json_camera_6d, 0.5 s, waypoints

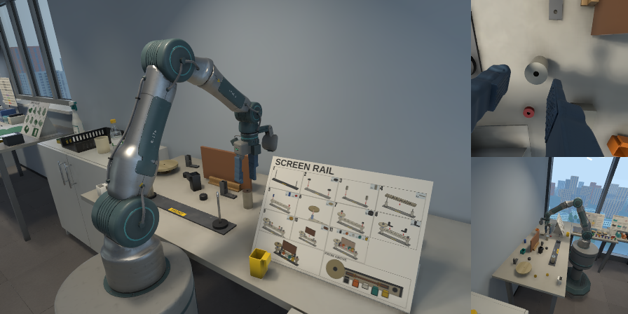R 61 75 1164, 6 94 33, 81 -24 53, 49. Base. Camera 588, -7 -94 -34
{"arm": {"position": [0.061, 0.075, 1.164], "rotation": [-0.580, -0.237, 0.779, 0.812, -0.244, 0.530], "gripper": 0.049}, "base": [0.000, 0.000, 0.000]}

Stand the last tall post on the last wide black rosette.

{"arm": {"position": [0.062, 0.141, 1.187], "rotation": [-0.580, -0.237, 0.779, 0.812, -0.245, 0.530], "gripper": 0.049}, "base": [0.000, 0.000, 0.000]}
